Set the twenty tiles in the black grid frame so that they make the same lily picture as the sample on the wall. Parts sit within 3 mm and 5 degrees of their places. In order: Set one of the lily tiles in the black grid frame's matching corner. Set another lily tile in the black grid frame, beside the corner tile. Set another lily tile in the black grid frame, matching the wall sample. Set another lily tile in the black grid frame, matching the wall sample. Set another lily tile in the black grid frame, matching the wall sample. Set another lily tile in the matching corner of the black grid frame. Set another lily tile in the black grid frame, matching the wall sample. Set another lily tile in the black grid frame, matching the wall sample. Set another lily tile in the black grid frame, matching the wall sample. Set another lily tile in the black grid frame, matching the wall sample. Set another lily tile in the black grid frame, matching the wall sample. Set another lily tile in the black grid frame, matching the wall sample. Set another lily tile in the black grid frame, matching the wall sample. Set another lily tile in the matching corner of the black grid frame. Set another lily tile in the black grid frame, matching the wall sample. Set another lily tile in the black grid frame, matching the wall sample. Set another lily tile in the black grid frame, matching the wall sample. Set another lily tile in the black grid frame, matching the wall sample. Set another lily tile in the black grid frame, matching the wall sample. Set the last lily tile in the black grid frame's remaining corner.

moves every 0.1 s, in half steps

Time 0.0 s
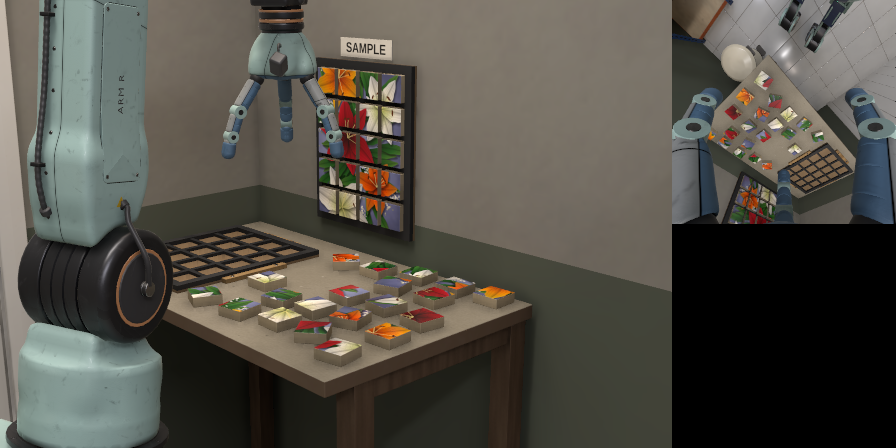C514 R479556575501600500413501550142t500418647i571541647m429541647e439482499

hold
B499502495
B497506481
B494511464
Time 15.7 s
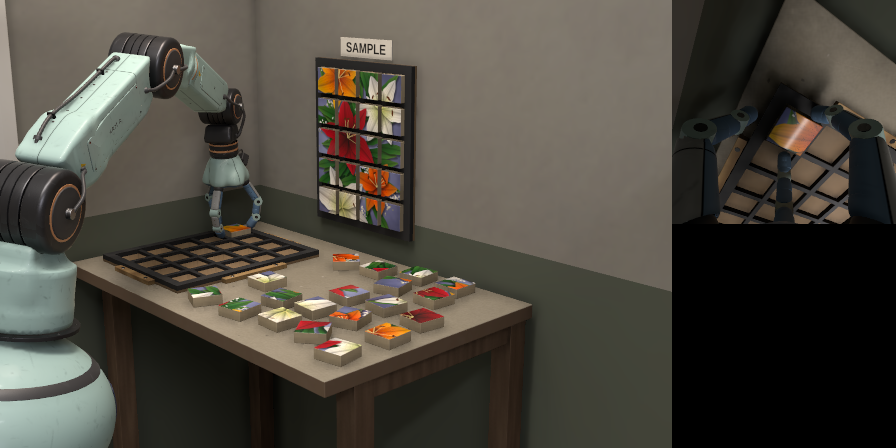C514 R440627738504600509566505425069t500458647i537521647m462522647e419536652

Rm501499500
Rm502499500
R500494500
R501484498500498500500t500498500i501501500m499500500
R502464486500492500500m499500500
R504452467497484501500t500499500
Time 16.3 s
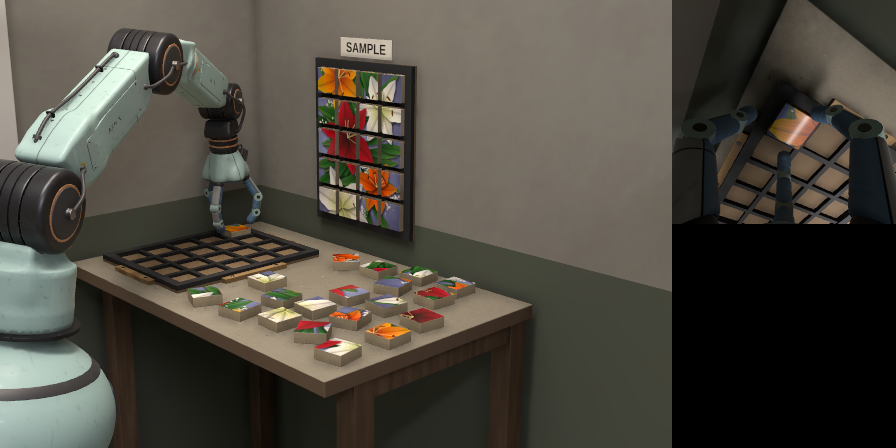C514 R440623737503600509568504427070t500457647i537521647m463521647e419533651

R507456437496470500500
R508472409493456501500
R511480389492448503500
R512486382492446503500
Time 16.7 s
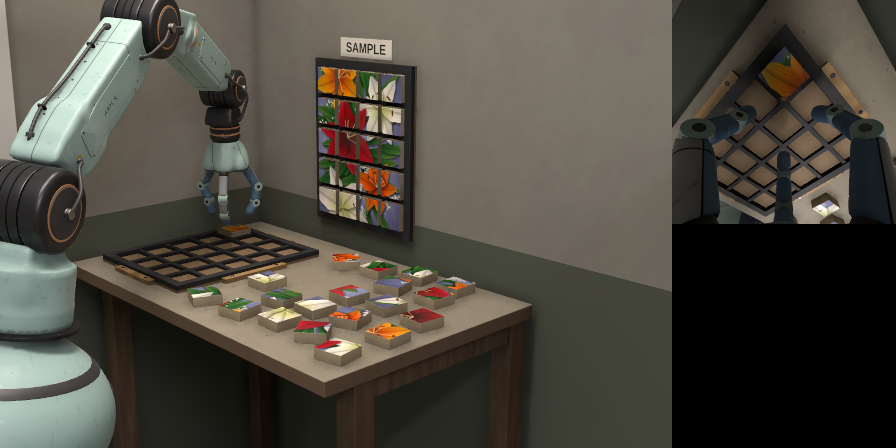C514 R442616718500600506587503451071t500457647i538522647m462521647e420517639

R511490380492444503500
R513492376491444505500
R513494374490446507500
R513496374490446507500
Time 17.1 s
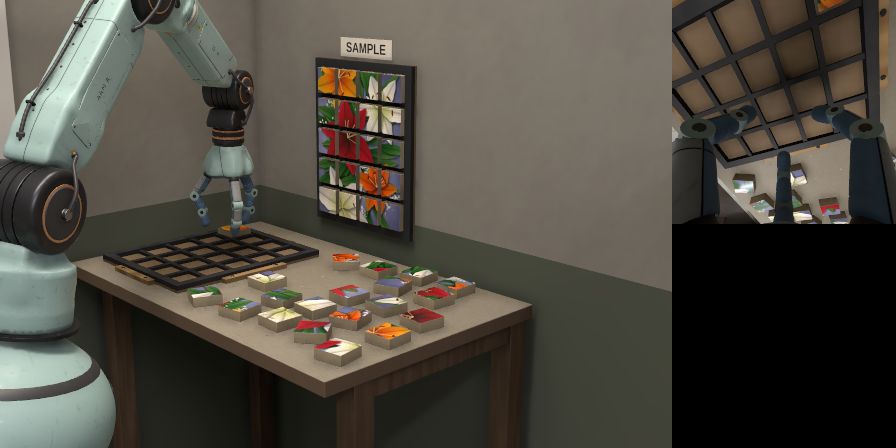C514 R445614695497600501599503485071t500457647i538522647m462521647e421503623

R513498374492448507500
R513500376492450507500
R513502374494450508500
R513502374494450508500
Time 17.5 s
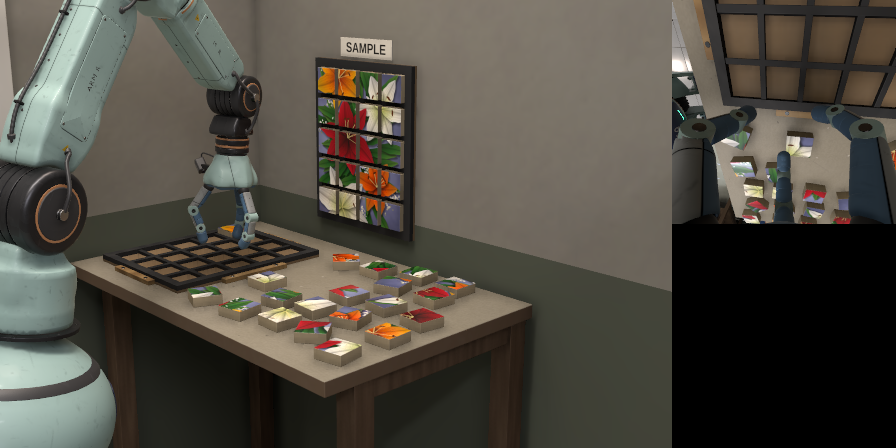C514 R448614664492600494595509529071t500457647i538522647m462521647e420495610

R515504375493452510500
R515508375493454510500
R513512374495456511500
R512512382495460511500
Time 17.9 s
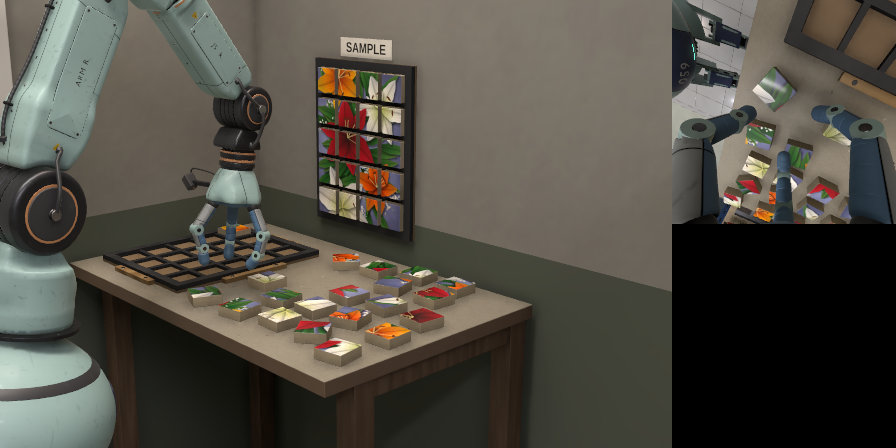C514 R451615636488599488579517559071t500457647i538522647m462521647e419490599

R511516399496466509500
R509520418497472507500
R507518451496482505500
R505514478497492501500
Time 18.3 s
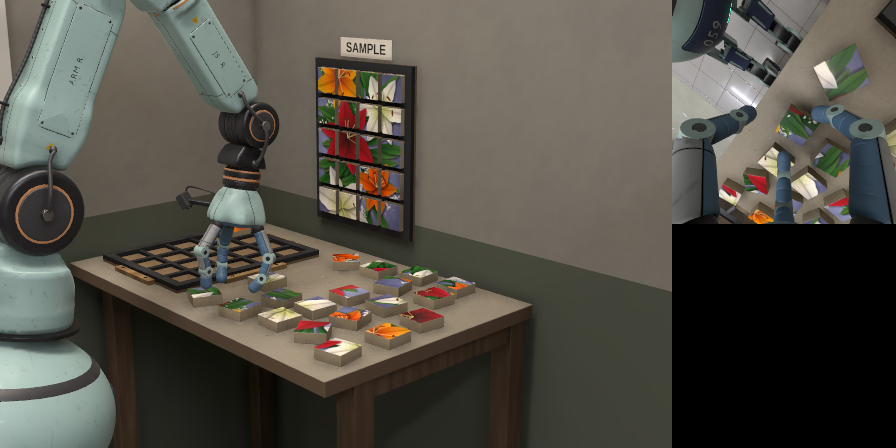C514 R453619618485598484564522574071t500457647i538522647m462521647e420489595

hold
hold
R500500500
hold
hold
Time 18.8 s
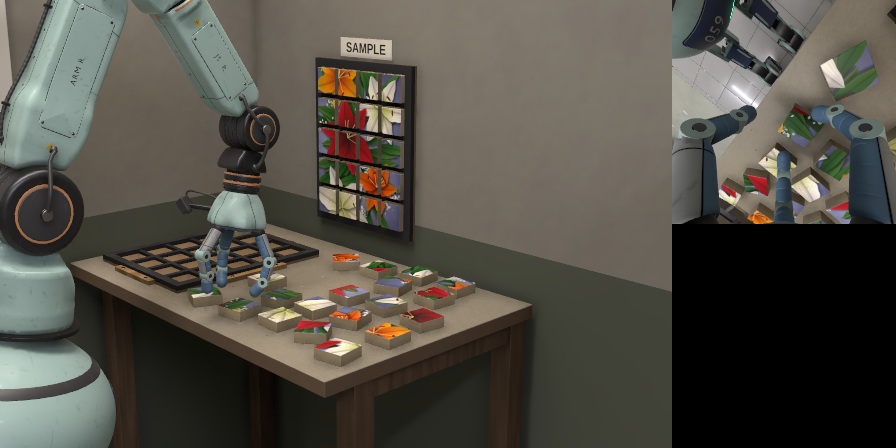C514 R453620618486597483563522574071t500457647i538522647m462521647e420490596

R504518500500498500500
R508534501
R506536501
R502528501t500506500i495497500m505497500
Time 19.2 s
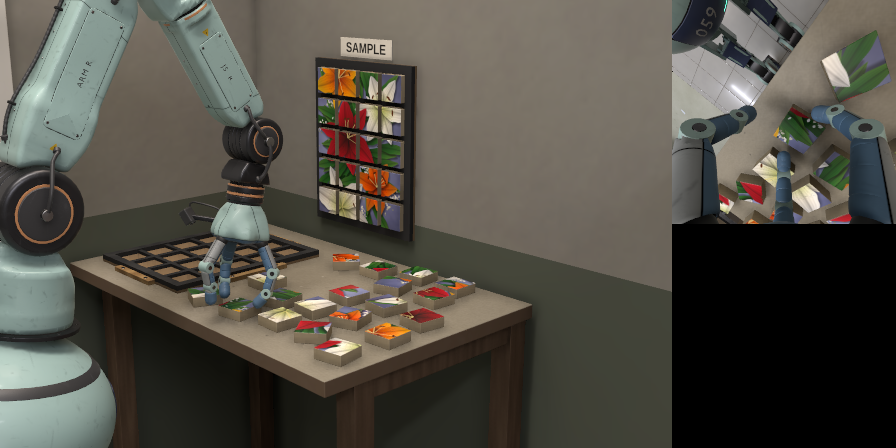C514 R454625618486597483562523575071t500457647i538522647m462521647e424492599

R500520500t500512500i490494500m510494500
R500512500t500512500i490494500m510494500
R500504500t500503499i496498499m504498499
Rt500503498i493497498m507497498
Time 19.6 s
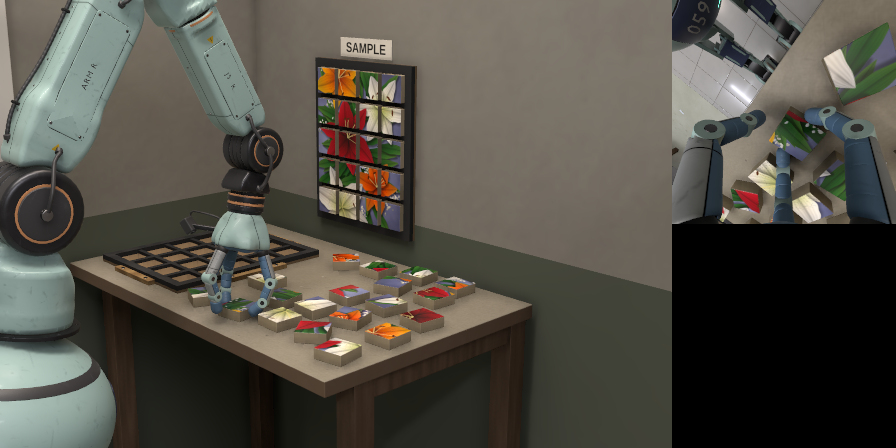C514 R454628618486597483562522575054t500467646i532517647m468517647e426493600

Ri493497498
Rt500505499i491496498m509496498
hold
hold
